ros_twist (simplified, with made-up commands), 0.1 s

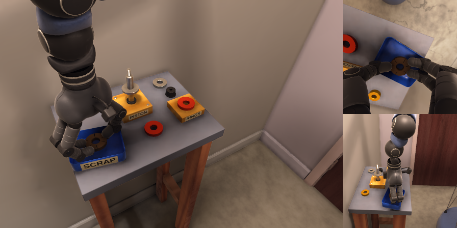R 776 135 33, -1 0 -100, 0 100 0, 35, tips 0 -30 160, 15 27 160, -15 28 160. Camera 428 280 476, 47 -54 -70, -72 -69 5

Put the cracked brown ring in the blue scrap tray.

twist: {linear: {x: -0.001, y: -0.005, z: 0.009}, angular: {x: 0.00, y: 0.00, z: 0.00}}
gripper: {position: 0.020}
thumb: {thumb_x: 0.000, thumb_y: -0.093, thumb_z: 0.045}
index: {index_x: 0.000, index_y: 0.066, index_z: 0.031}
middle: {middle_x: 0.000, middle_y: 0.068, middle_z: 0.034}
